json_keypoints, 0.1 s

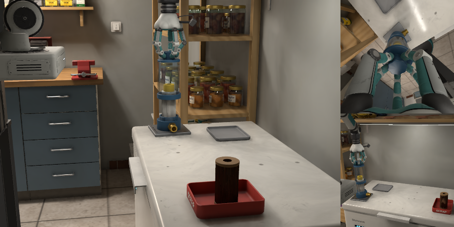R 550 129 300, 0 0 -100, -100 -3 0, 36, tips 0 -26 146, 25 -8 146, 15 21 146, -14 21 147, -25 -8 146. Base. Camera 315 -1400 445, 15 96 -23, 99 -16 0
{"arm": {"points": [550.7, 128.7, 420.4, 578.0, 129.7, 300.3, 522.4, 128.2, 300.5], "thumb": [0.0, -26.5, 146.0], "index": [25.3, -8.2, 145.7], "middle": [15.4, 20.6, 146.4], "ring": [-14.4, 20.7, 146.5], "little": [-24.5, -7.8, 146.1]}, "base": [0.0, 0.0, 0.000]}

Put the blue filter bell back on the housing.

{"arm": {"points": [550.3, 127.9, 379.4, 570.5, 128.9, 259.3, 529.9, 127.8, 259.4], "thumb": [0.0, 4.3, 127.0], "index": [-12.6, 3.9, 116.7], "middle": [-9.9, -14.2, 114.5], "ring": [11.1, -14.4, 113.6], "little": [15.2, 5.7, 114.4]}, "base": [0.0, -0.1, 0.000]}
